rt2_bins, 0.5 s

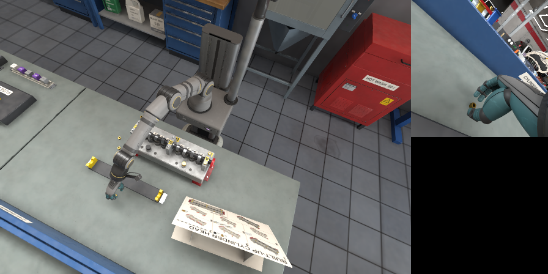R 696 -116 50, 0 0 -100, 97 -24 0, 24, tips 13 21 104, 20 58 105, 5 58 105. Base. Camera 756 247 990, -47 -11 -87, -41 91 10

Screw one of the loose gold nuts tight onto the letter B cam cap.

0 136 118 124 128 128 126 180 128 128 128 128 128 128 128 128 128 128 128 128
